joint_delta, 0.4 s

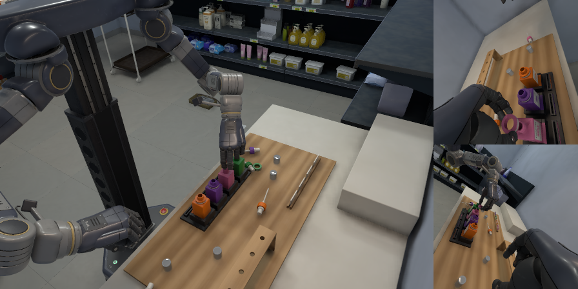R joints 80 73 -84 71 129 -82 -84, 458 -356 229, 12 32 -94, 32 88 34, 25, tips 15 19 125, 15 74 126, 6 44 74, -10 40 66, -22 39 59. L joints 37 37 -67 101 48 -76 -18, 457 40 141, 2 0 -100, -51 86 -1, 25, tips 15 -26 124, 24 -67 125, 6 -66 125, -10 -42 56, -22 -42 51. Torso joints 684. Base. Camera 859 -578 803, -45 63 -63, 84 55 -5

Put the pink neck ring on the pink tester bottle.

R500501500501500501501499t500500500i500500500m500500500r500500500l501500499 L517488486513499493494485t501484496i499507498m500508497r500500500l500500500 B500500500
